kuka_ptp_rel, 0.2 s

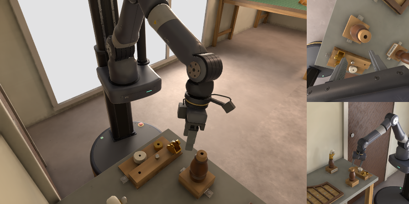R joints -6 45 66 -12 64 131, 623 15 175, 12 -18 -98, 85 -48 19, 58. Torso joints 503. Base. Camera 951 -252 644, -71 33 -62, 43 90 -1

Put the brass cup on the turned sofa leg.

PTP_REL {A1 -1.37, A2 -3.94, A3 9.03, A4 -6.56, A5 -8.66, A6 -15.25}
